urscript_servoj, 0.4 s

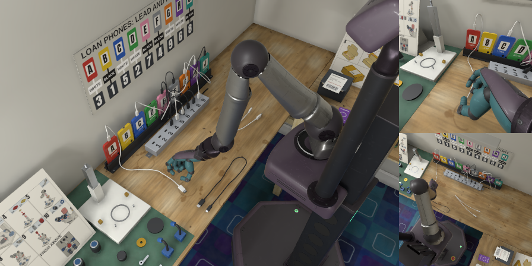R joints -42 47 -1 125 -4 -38 47, 382 342 64, -9 51 -86, 98 18 0, 14, tips 17 26 106, 17 68 108, 6 43 74, -10 40 66, -21 39 59. Torso joints 685. Base. Camera -175 811 1168, 45 -47 -76, -72 -69 0
servoj([-0.7349, 0.8143, -0.0144, 2.1760, -0.0770, -0.6672, 0.8159])
rq_move(217)
set_thumb([0.017, 0.026, 0.106])
set_index([0.017, 0.068, 0.108])
set_middle([0.006, 0.043, 0.074])
set_ring([-0.010, 0.040, 0.066])
set_little([-0.021, 0.039, 0.059])
set_torso([0.685])
set_base([0.000, 0.000, 0.0000])

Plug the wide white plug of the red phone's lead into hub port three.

servoj([-0.3458, 0.8920, 0.1643, 1.9664, -1.1554, -0.5714, 1.0809])
rq_move(216)
set_thumb([0.017, 0.026, 0.107])
set_middle([0.006, 0.044, 0.074])
set_base([0.000, 0.000, -0.0001])
